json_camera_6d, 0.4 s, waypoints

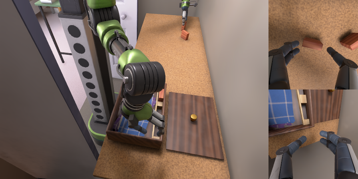R 56 135 525, 43 66 61, 88 -17 -44, 36, tips 0 -27 146, 12 26 146, -12 26 147. L 394 -542 1249, 14 72 68, -30 69 -66, 75, tips 0 47 145, 12 -46 147, -12 -45 146. Base. Camera 1451, 0 -67 -74
{"right": {"position": [0.056, 0.135, 0.525], "rotation": [0.190, -0.729, 0.657, 0.881, -0.168, -0.442], "gripper": 0.036, "thumb": [0.000, -0.027, 0.146], "index": [0.012, 0.026, 0.146], "middle": [-0.012, 0.026, 0.147]}, "left": {"position": [0.394, -0.542, 1.249], "rotation": [0.945, 0.109, -0.309, -0.296, 0.689, -0.662], "gripper": 0.075, "thumb": [0.000, 0.047, 0.145], "index": [0.012, -0.046, 0.147], "middle": [-0.012, -0.045, 0.146]}, "base": [0.000, 0.000, 0.000]}

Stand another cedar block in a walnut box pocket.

{"right": {"position": [0.056, 0.134, 0.525], "rotation": [0.191, -0.730, 0.656, 0.881, -0.167, -0.442], "gripper": 0.036, "thumb": [0.000, -0.027, 0.146], "index": [0.012, 0.026, 0.146], "middle": [-0.012, 0.026, 0.147]}, "left": {"position": [0.394, -0.531, 1.261], "rotation": [0.944, 0.111, -0.311, -0.299, 0.689, -0.660], "gripper": 0.076, "thumb": [0.000, 0.047, 0.145], "index": [0.012, -0.046, 0.147], "middle": [-0.012, -0.046, 0.146]}, "base": [0.000, 0.000, 0.000]}
